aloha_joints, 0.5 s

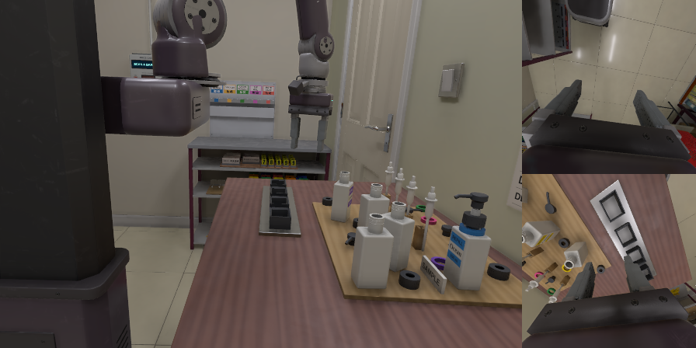R joints 57 21 25 119 3 16 -38, 223 -437 186, 1 1 -100, 38 93 2, 53. L joints 9 27 6 107 0 40 -9, 442 246 273, 0 0 -100, 0 100 0, 94. Torso joints 843. Base. Camera -554 -312 310, 97 -2 -25, -1 -100 4
[0.150, 0.464, 0.110, 1.876, 0.002, 0.693, -0.152, 1.00, 1.003, 0.358, 0.434, 2.082, 0.048, 0.276, -0.663, 0.57, 0.843, 0.000, 0.000, 0.000]

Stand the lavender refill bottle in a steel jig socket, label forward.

[0.150, 0.465, 0.109, 1.875, 0.001, 0.694, -0.151, 1.00, 1.202, 0.581, 0.389, 1.816, 0.004, 0.358, -0.720, 0.57, 0.843, 0.000, 0.000, 0.000]
